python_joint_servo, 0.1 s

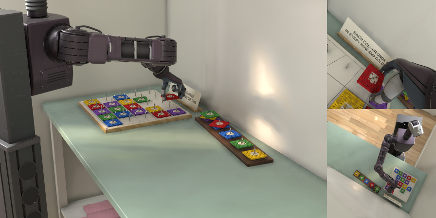R joints 80 16 -103 77 45 -72 95, 604 -32 66, 0 0 -100, 94 -33 0, 55, tips 13 5 104, 20 72 105, 5 73 105, -8 35 50, -18 34 45. Torso joints 674. Base. Camera -774 -1384 717, 66 67 -34, 71 -70 -1
arm.servo_j([1.393, 0.279, -1.789, 1.342, 0.784, -1.256, 1.650])
arm.gripper.move(0.055)
arm.move_thumb(0.013, 0.005, 0.104)
arm.move_index(0.020, 0.072, 0.105)
arm.move_middle(0.005, 0.073, 0.105)
arm.move_ring(-0.008, 0.035, 0.050)
arm.move_little(-0.018, 0.034, 0.045)
torso.move(0.674)
base.move(0.000, 0.000, 0.000)

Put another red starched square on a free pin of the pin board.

arm.servo_j([1.411, 0.249, -1.840, 1.320, 0.803, -1.235, 1.696])
arm.gripper.move(0.040)
arm.move_thumb(0.012, 0.012, 0.104)
arm.move_index(0.020, 0.070, 0.105)
arm.move_middle(0.005, 0.069, 0.105)
arm.move_ring(-0.008, 0.034, 0.050)
torso.move(0.673)
